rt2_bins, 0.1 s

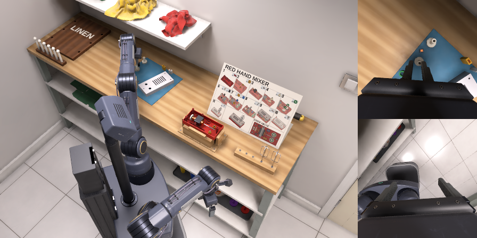R 295 -241 67, 0 0 -100, -1 -100 0, 110. L 197 726 76, 11 27 -96, 92 -39 0, 22. Base. Camera 17 -838 1484, 17 60 -79, 95 -30 -2

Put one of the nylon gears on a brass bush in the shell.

0 128 128 128 128 128 128 0 130 129 126 128 128 128 205 128 128 128
